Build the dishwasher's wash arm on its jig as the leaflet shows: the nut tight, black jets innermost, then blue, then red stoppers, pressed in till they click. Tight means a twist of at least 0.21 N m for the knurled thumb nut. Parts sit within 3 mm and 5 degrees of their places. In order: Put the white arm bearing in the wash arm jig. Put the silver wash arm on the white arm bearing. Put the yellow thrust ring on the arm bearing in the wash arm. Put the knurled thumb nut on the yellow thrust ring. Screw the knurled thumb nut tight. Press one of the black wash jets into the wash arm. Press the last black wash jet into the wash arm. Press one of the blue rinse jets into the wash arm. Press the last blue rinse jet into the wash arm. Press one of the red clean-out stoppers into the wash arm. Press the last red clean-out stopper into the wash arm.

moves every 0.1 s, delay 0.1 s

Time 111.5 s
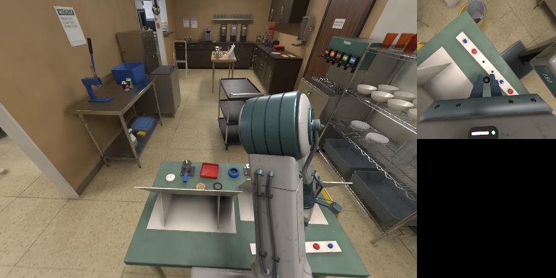C538 R587656318523595481441498419015e522536302

R502450527500481504500
R501455528501480504500
R500462529501479504500
R499468530501479504500
R499474531501479504500
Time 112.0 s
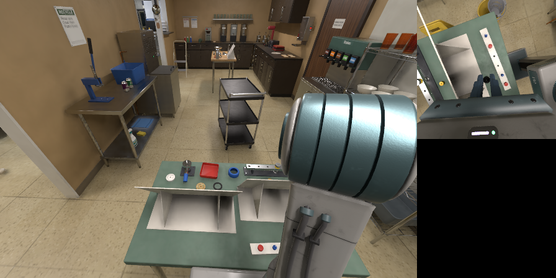C538 R587634331521597489471496404015e529528281

R498478532501480503500
R499482531502480503500
R499486532502480502500
R500490534502479502500
R501493535502479502500
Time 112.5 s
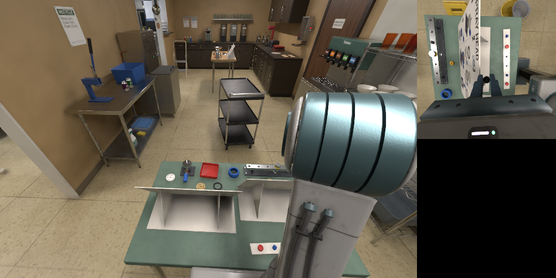C538 R587624347518598499507497400015e530528282

R502498537502479501500
R503503539503480501500
R504509542503480500500
R505515544503480500500
R506523547503479500500
